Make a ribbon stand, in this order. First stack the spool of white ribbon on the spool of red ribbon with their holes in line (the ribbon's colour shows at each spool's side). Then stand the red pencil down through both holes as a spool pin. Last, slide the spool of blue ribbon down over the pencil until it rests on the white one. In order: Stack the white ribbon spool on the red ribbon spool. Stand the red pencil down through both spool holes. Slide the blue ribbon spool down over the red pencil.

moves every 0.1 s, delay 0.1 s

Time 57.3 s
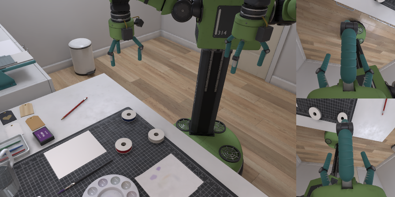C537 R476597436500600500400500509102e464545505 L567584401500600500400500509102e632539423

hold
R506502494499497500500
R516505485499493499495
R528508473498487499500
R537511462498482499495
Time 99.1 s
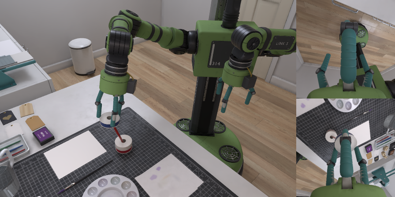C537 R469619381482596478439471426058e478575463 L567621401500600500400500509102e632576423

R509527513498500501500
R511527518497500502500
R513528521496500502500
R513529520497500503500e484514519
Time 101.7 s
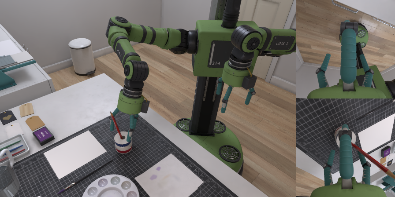C537 R477646392479594475440467427081e468583474 L567621401500600500400500509102e632575423

R523458528500500500505
R525461531e498493517
R526466531
R522473527
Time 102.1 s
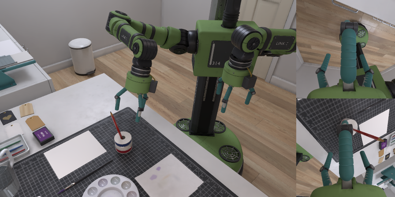C537 R485630402479594474440466427097e468579480 L567621401500600500400500509102e632576423

R517480521
R510489513
R505495506
hold
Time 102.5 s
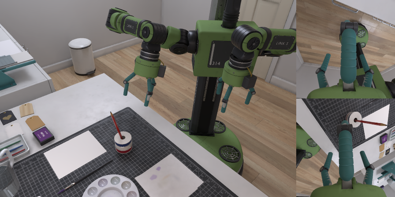C537 R492622410479594474440466427097e467578484 L567621401500600500400500509102e632576423

hold
hold
hold
hold
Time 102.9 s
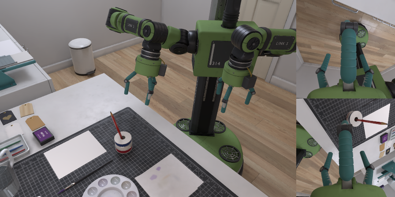C537 R492622410479594474440467427097e468578484 L567621401500600500400500509102e632576423

hold
hold
hold
hold
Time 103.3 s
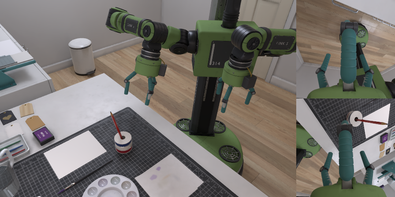C537 R492622410479594474440467427097e468578484 L567621401500600500400500509102e632576423

done
